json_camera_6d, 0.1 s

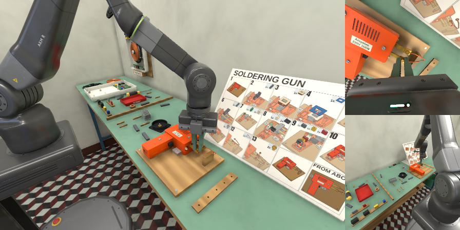R 83 103 519, 6 88 47, 95 9 -29, 8. Base. Camera 402, -5 -88 -47
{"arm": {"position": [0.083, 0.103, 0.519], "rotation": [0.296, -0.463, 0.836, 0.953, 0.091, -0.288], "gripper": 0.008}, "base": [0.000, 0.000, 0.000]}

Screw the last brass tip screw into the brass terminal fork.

{"arm": {"position": [0.083, 0.103, 0.519], "rotation": [0.694, -0.372, 0.617, 0.718, 0.289, -0.633], "gripper": 0.000}, "base": [0.000, 0.000, 0.000]}
